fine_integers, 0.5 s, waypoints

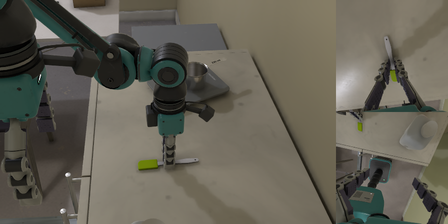R 472 -181 288, 0 0 -100, 0 -100 0, 116. L 668 58 20, 0 0 -100, 5 -100 0, 12. Camera 606 -535 668, 8 76 -65, 100 -9 1
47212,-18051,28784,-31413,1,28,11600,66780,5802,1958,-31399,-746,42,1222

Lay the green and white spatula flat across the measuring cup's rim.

47242,-18041,28779,-31417,-1,14,11600,67094,6540,4734,-31404,-330,65,0
